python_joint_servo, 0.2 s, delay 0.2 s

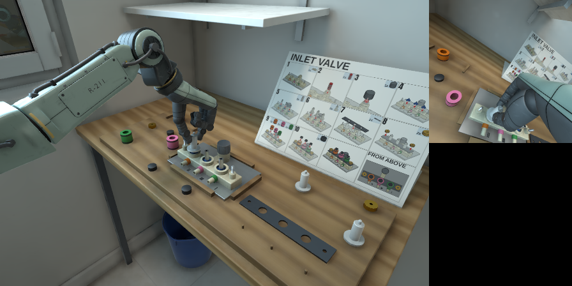R joints 43 2 106 -11 -76 19, 429 -356 108, -3 5 -100, 45 -89 -5, 4, tips 20 41 149, 21 73 150, 8 54 78, -13 51 69. Torso joints 784. Base. Camera -176 -351 448, 85 -8 -52, -11 -99 -2
arm.servo_j([0.757, 0.035, 1.853, -0.196, -1.329, 0.332])
arm.gripper.move(0.004)
arm.move_thumb(0.020, 0.041, 0.149)
arm.move_index(0.021, 0.073, 0.150)
arm.move_middle(0.008, 0.054, 0.078)
arm.move_ring(-0.013, 0.051, 0.069)
torso.move(0.784)
base.move(0.000, 0.000, 0.000)

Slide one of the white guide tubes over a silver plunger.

arm.servo_j([0.756, 0.034, 1.840, -0.197, -1.313, 0.337])
arm.gripper.move(0.000)
arm.move_thumb(0.020, 0.047, 0.147)
arm.move_index(0.022, 0.067, 0.148)
